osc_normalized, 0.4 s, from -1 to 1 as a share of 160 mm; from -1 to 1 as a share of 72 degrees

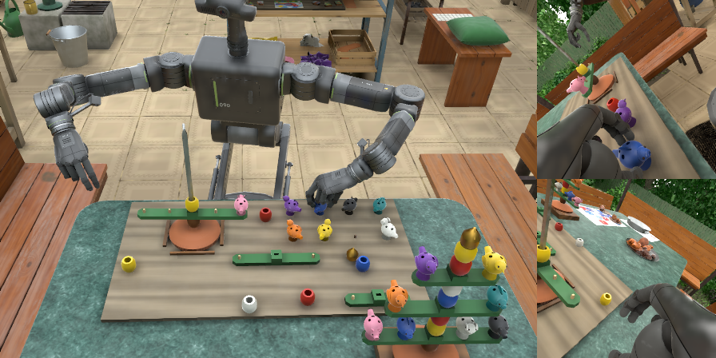R 595 -292 186, 6 24 -97, 85 50 17, 45, tips 15 17 124, 24 76 125, 6 77 125, -10 40 66, -22 39 60. L 434 314 53, 3 -18 -98, -18 97 -18, 35, tips 15 -22 124, 24 -72 126, 6 -73 125, -10 -40 66, -22 -39 60. Base. Camera 1520 297 999, -77 -10 -63, -14 99 2

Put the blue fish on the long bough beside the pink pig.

[-0.002, -0.003, 0.000, 0.000, 0.000, 0.000, 0.07, 0.000, 0.000, 0.000, 0.000, 0.000, 0.000, 0.000, 0.000, 0.000, 0.000, 0.000, 0.000, 0.000, 0.000, 0.000, 0.001, 0.001, 0.008, 0.000, 0.000, 0.000, 0.63, 0.006, -0.017, -0.005, -0.006, 0.024, -0.006, 0.000, -0.003, -0.006, 0.000, 0.000, -0.010, 0.000, 0.000, 0.000, 0.000, 0.000, 0.000]
